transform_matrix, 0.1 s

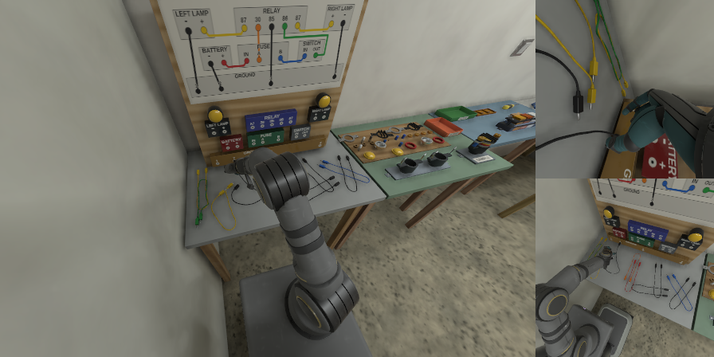R 610 132 75, 58 -22 -79, 37 93 1, 30, tips 13 10 105, 13 69 106, 6 37 62. Base. Head -15 48. Camera 16 138 669, 65 -17 -74, -26 -97 0
matrix: -0.731 0.366 0.576 0.610 0.294 0.931 -0.217 0.132 -0.616 0.011 -0.788 0.075; gripper: 0.030; thumb: 0.013 0.010 0.105; index: 0.013 0.069 0.106; middle: 0.006 0.037 0.062
base: 0.000 0.000 0.000
head: -0.260 0.839

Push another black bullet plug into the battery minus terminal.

matrix: -0.655 0.521 0.547 0.581 0.399 0.854 -0.335 0.135 -0.642 -0.001 -0.767 0.072; gripper: 0.031; thumb: 0.013 0.010 0.104; index: 0.013 0.069 0.105
head: -0.259 0.839
